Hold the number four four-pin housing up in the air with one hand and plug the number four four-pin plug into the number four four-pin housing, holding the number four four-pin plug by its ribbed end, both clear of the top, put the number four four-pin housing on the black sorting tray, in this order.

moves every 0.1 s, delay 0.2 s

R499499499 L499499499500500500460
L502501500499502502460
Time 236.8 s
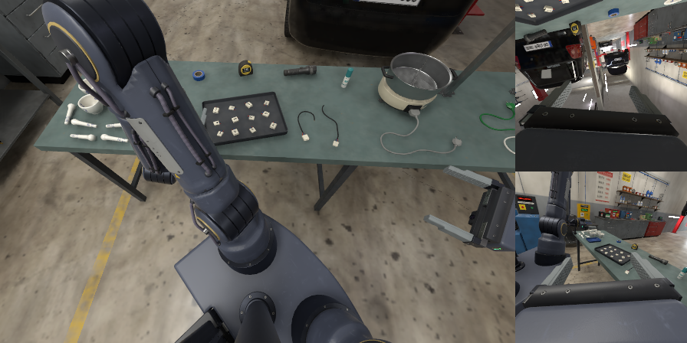C562 R595598292417507555553480582110e608546209 L446613370506507600404474508110e458533313

L505505502498506506460
R500500499 L508508504498510509460
L509510505497512511460
L510511505496513512469
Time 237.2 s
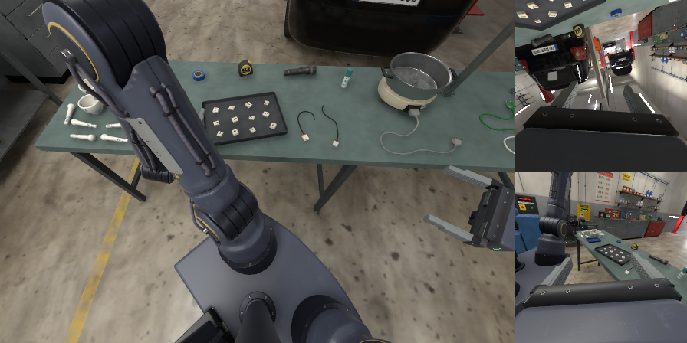C562 R595598292417507555553481582110e608545209 L448615371514510599407467516072e458533314

L510511505496513513500
L511511505496513513500
L510511505496513512500
L510512504496513512500
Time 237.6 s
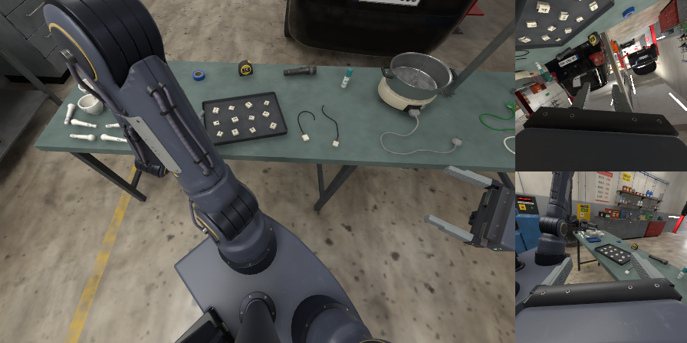C562 R595598292417507555553481582110e608546209 L453620374530520593420452536041e457534315

L510512504496513513500
L509511504496513513500
L509511504496513512500
L509512504496513512500
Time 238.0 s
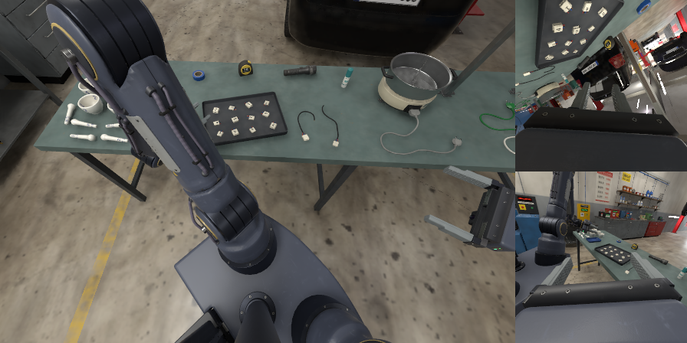C562 R595598292417507555553481582110e608546209 L458626376542532585439441553041e458534315

R499499499 L510512504495513513500
L509511504495513513500
L508511504496513512500
L508512503496513512500
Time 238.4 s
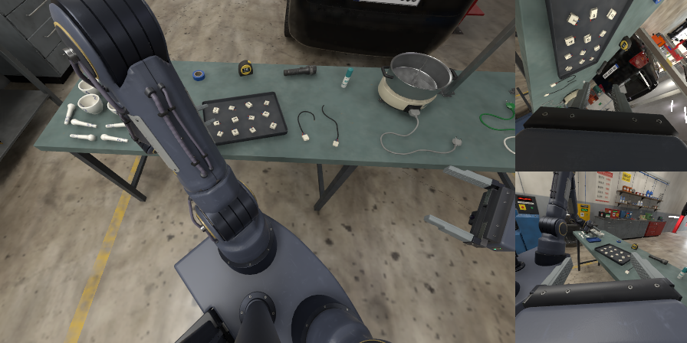C562 R595598292417507555553481582110e608545209 L462631378551546573463435567041e459533315

L509512503496513512500
L509511503496513513500
L508512503496513513500
L507511503496513512500
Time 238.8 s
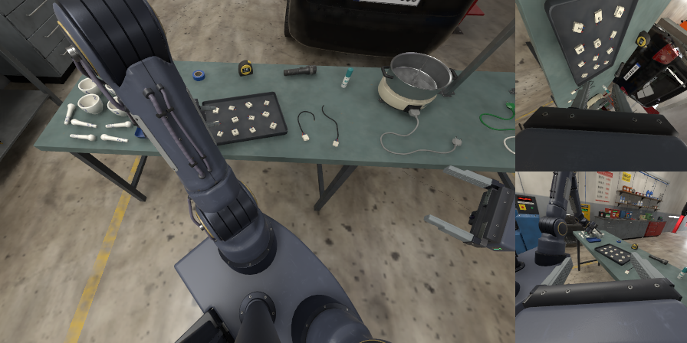C562 R595598292417507555553481582110e608545209 L466637380554561558493435576041e459533316

L507511504496514512500
L507511504496513513500
L507512503496513513500
L507511503496513512500
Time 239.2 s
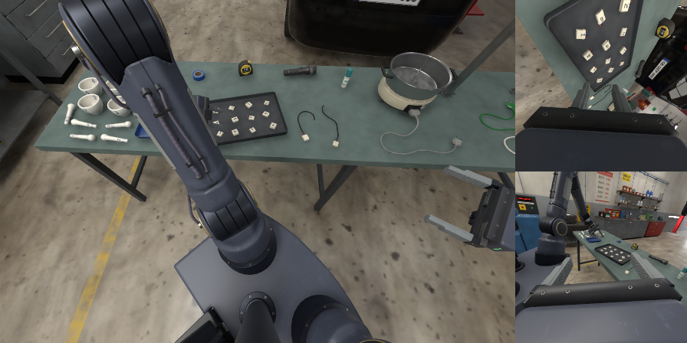C562 R595598292417507555553481582110e608545209 L469642382552573545517440578041e460534317

L506511503496513512500
L505511503496513513500
L506511503496513513500
L506511504496513512500
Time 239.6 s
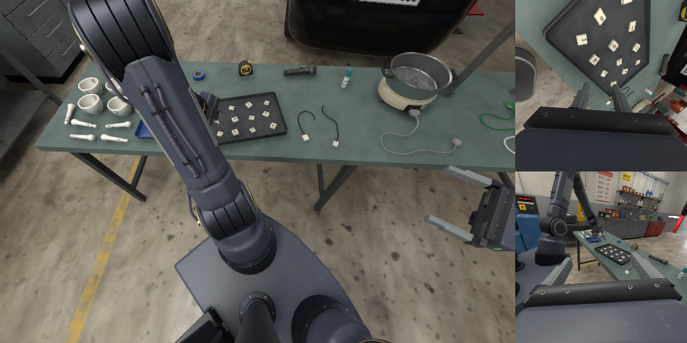C562 R595598292417507555553481582110e608545209 L472647384545584530542450576041e460535321

L506510504496513512500
L505511504497513513500
L505510504497513513500
L505510504496513513500
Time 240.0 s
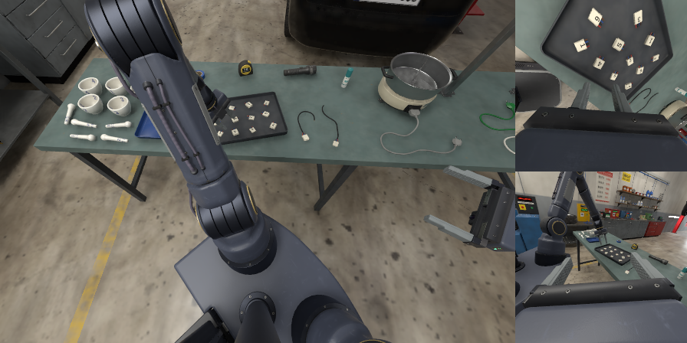C562 R595598292417507555553481582110e608545209 L475652386531594516567466566041e462537326

L505510504496513513500
L505510504496513512500
L505509504496512512500
L504508503497511511500
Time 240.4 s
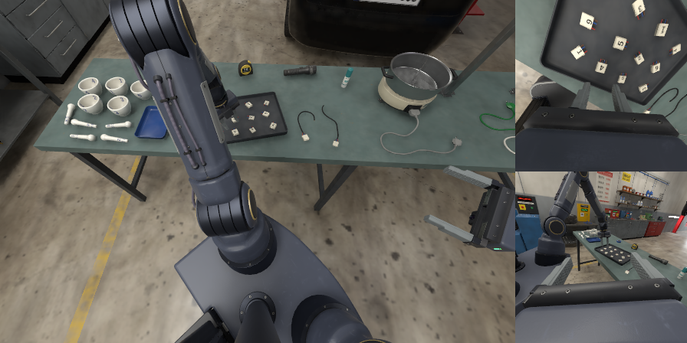C562 R595598292417507555553481582110e608545209 L477656388517598507582482554041e466540332

L504507503498510509500
L502506502498508507500
L502504502498506506500
L501502501499504505500
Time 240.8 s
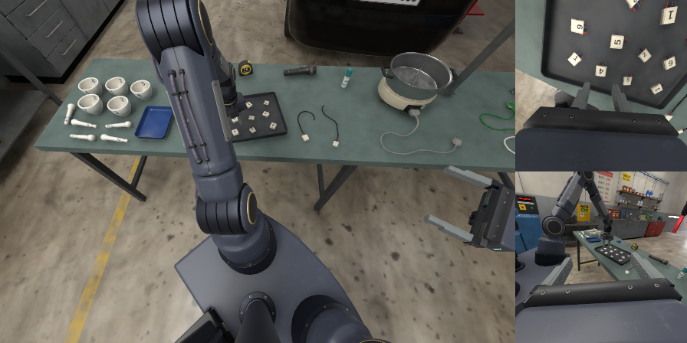C562 R595598292417507555553481582110e608545209 L479660390503600501591497541041e471542337

hold
L500499499
hold
hold
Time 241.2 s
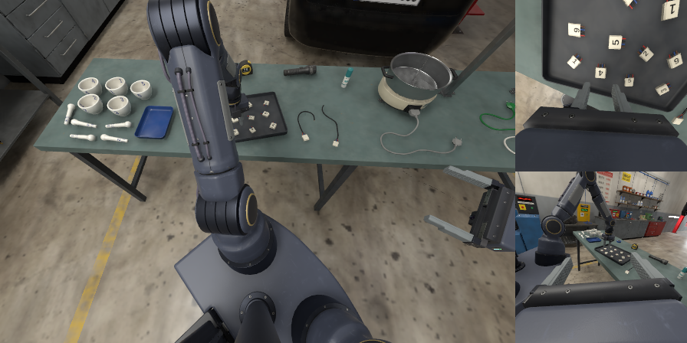C562 R595598291417507555553481582110e608545209 L479661390500600501592500539041e473543338

hold
hold
L499499498
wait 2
L500501499
L499510499e497506507
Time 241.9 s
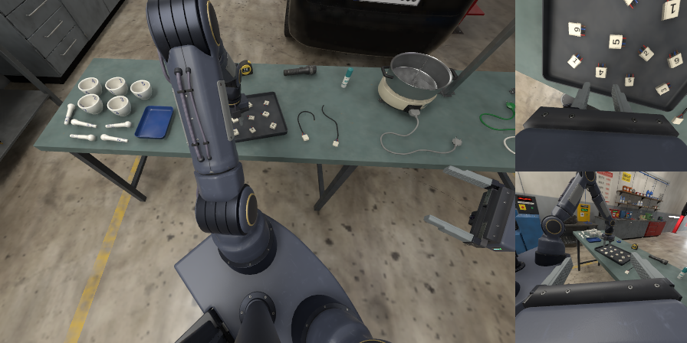C562 R595598292417507555553481582110e608545209 L479661390500600501592500539041e473543338

L499520499
L499523499
L499521499
L499518499
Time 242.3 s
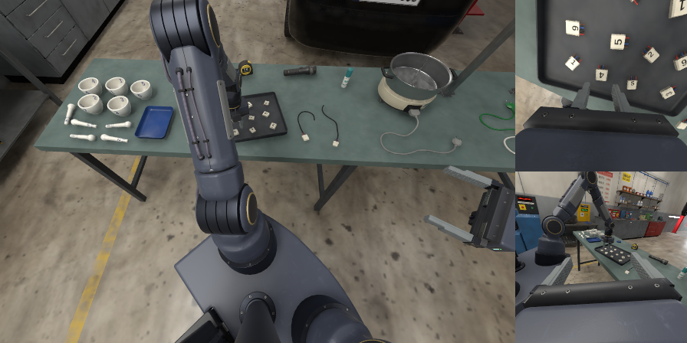C562 R595598291417507555553481582110e608545209 L479669390500600500592500539041e472547342

L499514499
L499510499
L499507499
L500504499
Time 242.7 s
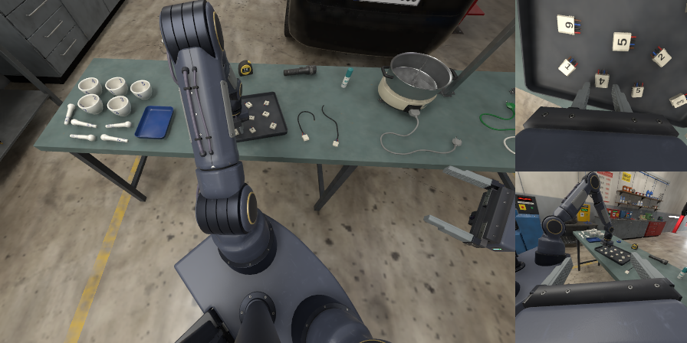C562 R595598291417507555553481582110e608545209 L478674390500600500592500539041e473550346

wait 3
L499500499
hold
L500501499
hold
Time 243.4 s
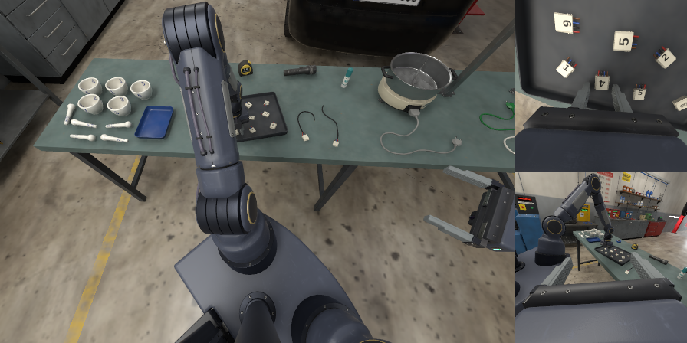C562 R595598292417507555553481582110e608545209 L478676390500600501592500539041e473551347

hold
L499500500
L499499501500500500460
hold
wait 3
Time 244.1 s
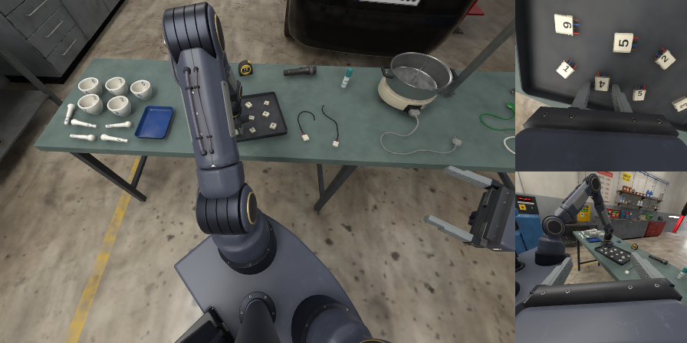C562 R595598292417507555553481582110e608545209 L478676390500600500592500539040e473551347

hold
R499500500500500500460 L500497499
R498503505500500498460 L500488499
R496506510499499496460 L501477499500501500500
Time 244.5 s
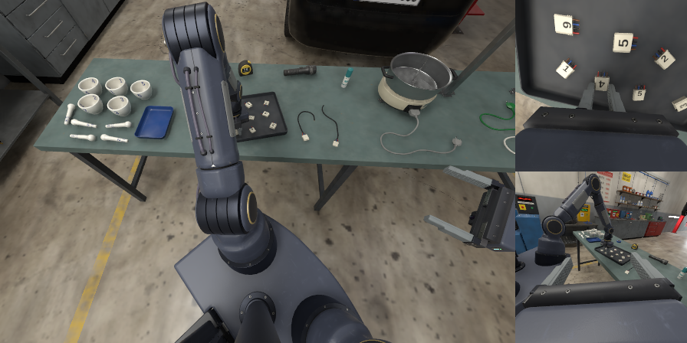C562 R595598292417507555553481582110e608545209 L478675390500600500592500539024e473551347

R494507514499499494500 L505469497501505500500
R493508516498499493460 L512469495502510500500
R493509518498499493460 L518478494503514500500
R493511520498499493472 L522489494504517500500
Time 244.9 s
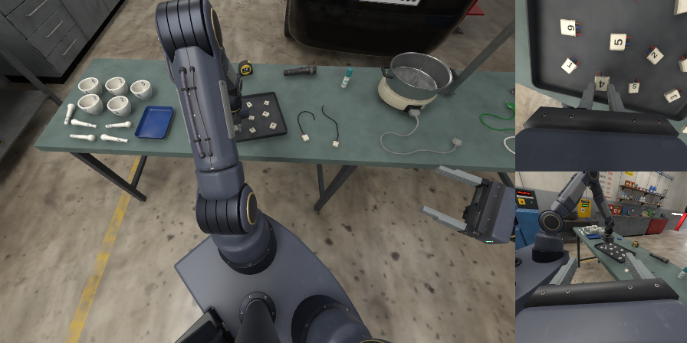C562 R593601298417515554550478584069e608546213 L481664390500600502595500532024e473544340

R493511521498499492500 L523495494505518500500
R493511521498499492500 L523495494505518500500
R492511521498499492500 L523495493505518499500
R492511521498499492500 L524495493505518499500
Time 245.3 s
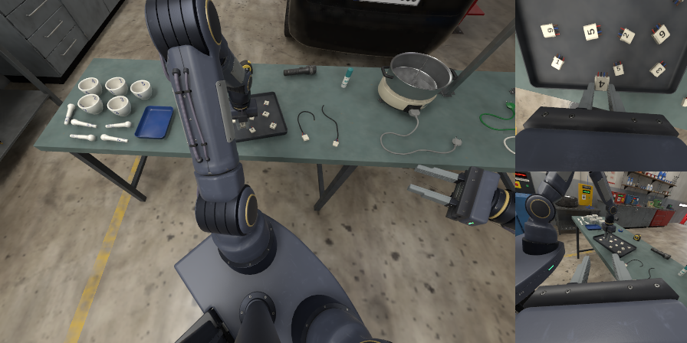C562 R590605306418524552546476585041e608547219 L489661388501600508600499510024e474541336

R492511522498499491500 L525495492505519500500
R493511521498500492500 L524495493505519500500
R493511521498500492500 L524494493505518500500
R493511521498499492500 L524494492505518500500
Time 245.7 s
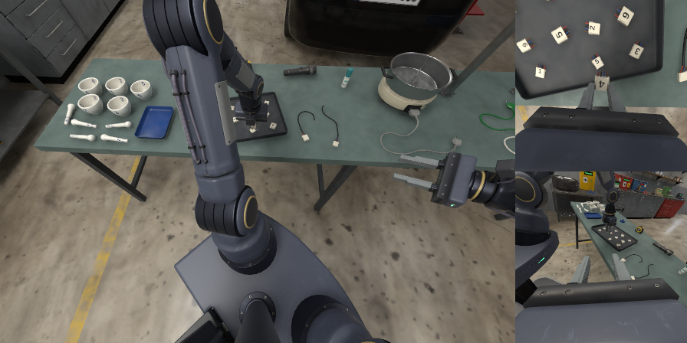C562 R587611316421536549542473587041e608548227 L500659385504599515598499482024e475539333

R493511521498499492500 L524494493505518500500
R493511521498499492500 L524495493505518500500
R493510520499499492500 L524495493505518500500
R493511521498499492500 L524495492505519500500
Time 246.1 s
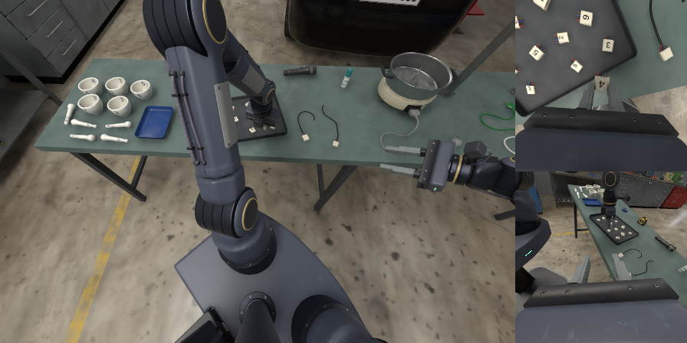C562 R584616327425547546537471589041e606549235 L512657382510597521588501453024e477537331

R493511521498499492500 L525494492505519500500
R493511521498499491500 L524494492505518500500
R493510521498499491500 L525494492505518499500
R493510521498499492500 L524494492505519499500
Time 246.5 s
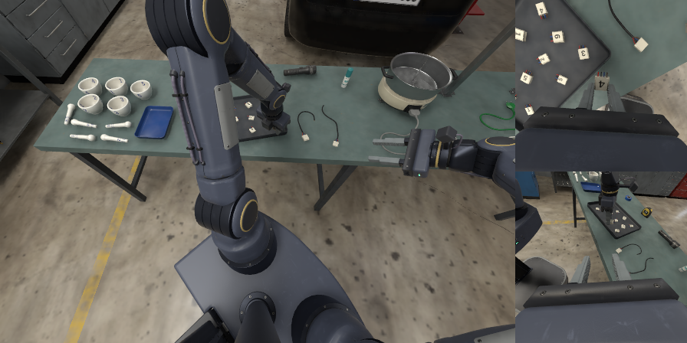C562 R581621335430556544532470590041e603550244 L521655379515596524574505433024e478537330

R493511521498499492500 L524495492505519500500
R493511521498499492500 L525495492505518500500
R493510522498499492500 L525494492505518500500
R494510520499499492500 L524494492505518500500
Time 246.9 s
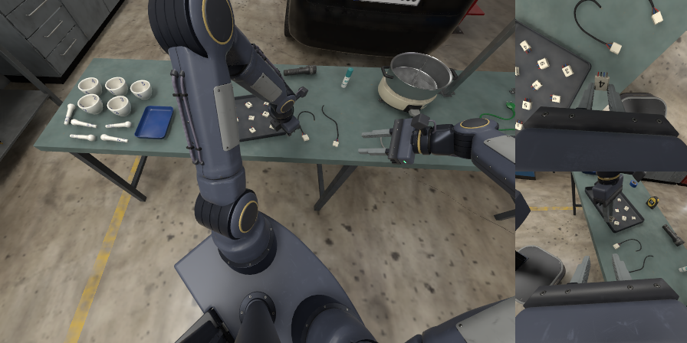C562 R578625345436566540526470592041e598553254 L532653376522594526553511416024e480537330

R494510520499499492500 L524494491506518500500
R494510519498499493500 L525494491506518500500
R493510517498499494500 L525495491505518500500
R493511515499499494500 L525495491505519500500
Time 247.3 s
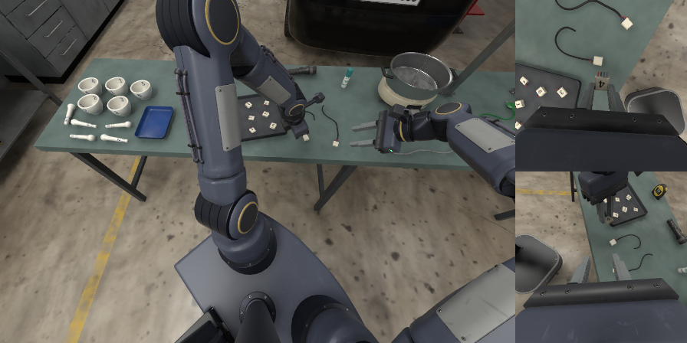C562 R576630354443574537521469593041e593556263 L542651373529592526529518406024e482537331

R493511513500500495500 L524494492505518500500
R493511510500500497500 L522494492504517500500
R492511508500500498500 L520495492504515500500
R492511506 L517496493504513499500
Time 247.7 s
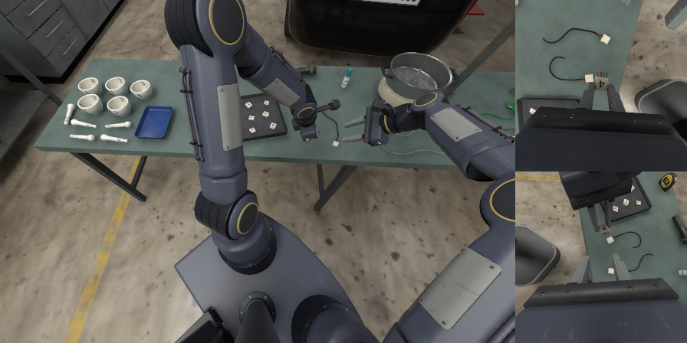C562 R572636361449579535518470594041e588560269 L554649370536590524499526403024e483539333

R493509504 L514496494503511499500
R493509503 L511497495502508500500
R494507502500500500500 L506498497501504500500
R495506501 L502499498
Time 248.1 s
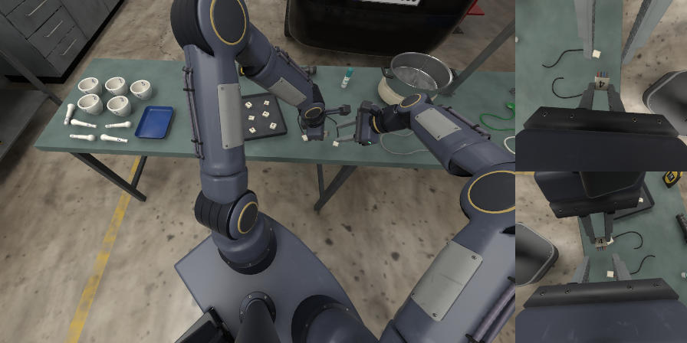C562 R569640364450579535517470594041e587563272 L560647367540589521484530406024e484540335

R497503500
hold
R501499499
hold
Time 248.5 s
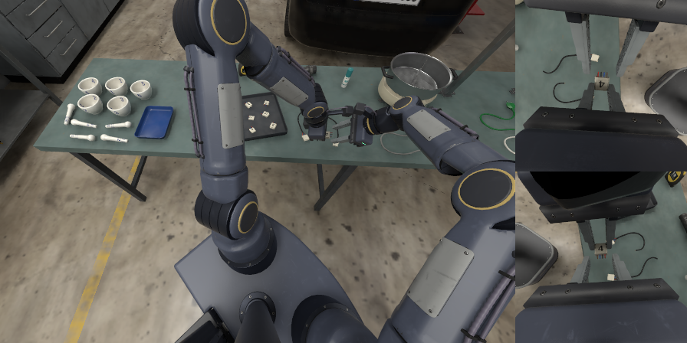C562 R568642365450579535517470594041e586564273 L561647367541589521483530406024e484540335

R500500499
R497503500
R494507502
R493508503
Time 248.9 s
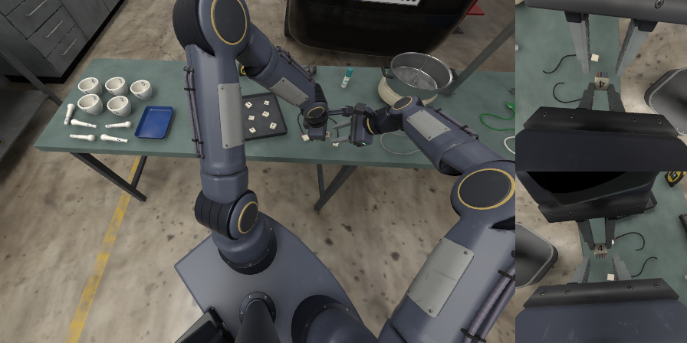C562 R568643365450579535517470594041e586564274 L561647367541589521483530406024e484540335

R495507502
hold
R499500499
R500499499500500500460
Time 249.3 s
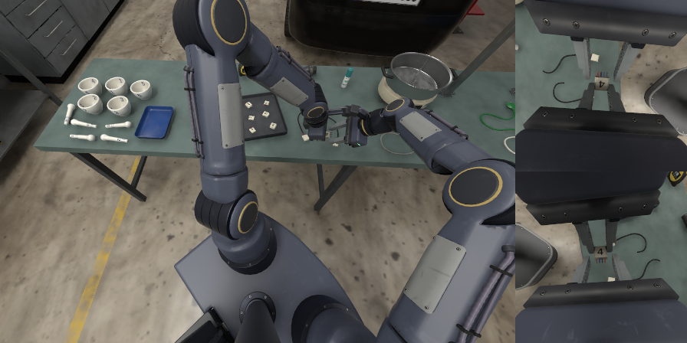C562 R566646366450579535517470594041e585566275 L561647367541589521483530406024e484540335

hold
hold
hold
hold
